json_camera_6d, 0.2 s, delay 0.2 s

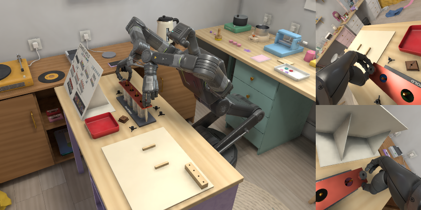R -190 -154 1539, -1 82 57, -93 -21 29, 37, tips 15 21 124, 24 72 126, 6 73 125, -10 40 66, -21 39 59. L -53 -14 1334, 0 83 55, 3 -55 83, 5, tips 5 -45 118, 26 -69 126, 6 -61 124, -10 -43 56, -22 -41 51. Base. Camera 878, 0 -82 -57
{"right": {"position": [-0.190, -0.154, 1.539], "rotation": [-0.356, 0.532, -0.768, -0.934, -0.210, 0.288], "gripper": 0.037, "thumb": [0.015, 0.021, 0.124], "index": [0.024, 0.072, 0.126], "middle": [0.006, 0.073, 0.125], "ring": [-0.010, 0.040, 0.066], "little": [-0.021, 0.039, 0.059]}, "left": {"position": [-0.053, -0.014, 1.334], "rotation": [-1.000, -0.014, 0.024, 0.028, -0.554, 0.832], "gripper": 0.005, "thumb": [0.005, -0.045, 0.118], "index": [0.026, -0.069, 0.126], "middle": [0.006, -0.061, 0.124], "ring": [-0.010, -0.043, 0.056], "little": [-0.022, -0.041, 0.051]}, "base": [0.000, 0.000, 0.000]}

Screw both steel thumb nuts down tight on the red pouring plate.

{"right": {"position": [-0.192, -0.150, 1.532], "rotation": [-0.169, 0.561, -0.810, -0.986, -0.101, 0.135], "gripper": 0.037, "thumb": [0.015, 0.021, 0.124], "index": [0.024, 0.072, 0.126], "middle": [0.006, 0.073, 0.125], "ring": [-0.010, 0.040, 0.065], "little": [-0.021, 0.039, 0.059]}, "left": {"position": [-0.054, -0.015, 1.337], "rotation": [-0.999, -0.020, 0.028, 0.035, -0.558, 0.829], "gripper": 0.000, "thumb": [0.017, -0.058, 0.114], "index": [0.022, -0.049, 0.120], "middle": [0.005, -0.050, 0.120], "ring": [-0.010, -0.044, 0.055], "little": [-0.021, -0.041, 0.051]}, "base": [0.000, 0.000, 0.000]}
